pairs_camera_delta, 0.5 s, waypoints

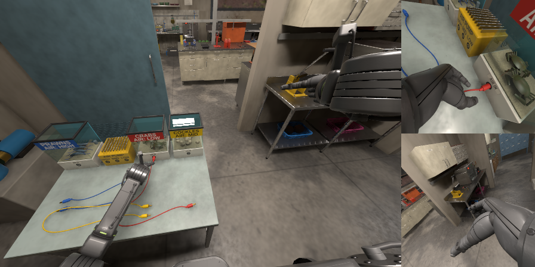R 265 -125 359, -28 -23 93, 96 -10 26, 81, tips 13 -10 103, 18 89 104, 3 90 105, -11 90 102, -24 88 86. L -274 167 725, 34 -7 94, 88 -31 -35, 15, tips 13 -20 105, 12 -60 106, 6 -36 62, -8 -34 54, -18 -33 50. Base. Camera 684, 0 -73 -68

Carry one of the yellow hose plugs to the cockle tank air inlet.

R: position x=+0 y=-1 z=+1 rotation rx=+0.0 ry=+0.1 rz=+0.0 | L: position x=+5 y=+50 z=-71 rotation rx=-1.5 ry=+18.0 rz=+30.6 grip=-1 thumb thumb_x=+0 thumb_y=+0 thumb_z=+0 index index_x=+0 index_y=+1 index_z=+0 middle middle_x=+0 middle_y=+0 middle_z=+0 ring ring_x=+0 ring_y=+0 ring_z=+1 little little_x=+1 little_y=+0 little_z=+0 | base forward=+0 left=+0 turn_left=+0.0
